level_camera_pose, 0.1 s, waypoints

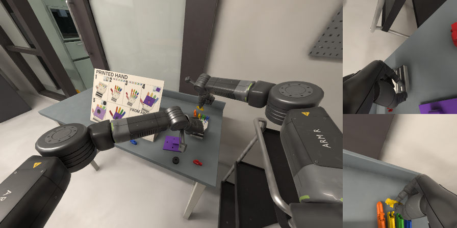R 202 409 604, -8 99 8, 71 0 71, 0, tips 15 39 124, 16 55 126, 6 44 64, -10 41 58, -21 41 52. L 117 445 405, -5 87 48, -99 1 -11, 5, tips 15 -32 125, 15 -62 126, 6 -44 74, -10 -40 66, -21 -40 60. Base. Head -14 32. Camera 471, 2 62 78, 100 -3 0
R551602401492599508571500571000t500500500i500500500m500500500r500500500l500500500 L529611351495587548401501489005t500500500i500500500m500500500r500500500l500500500 B500500500 E500500

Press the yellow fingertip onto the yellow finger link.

R543602403489599505541500591000t501509497i502491497m500501498r500501499l500501499 L529613351495588547401500488005t501500500i500499500m500501500r501500500 E502499
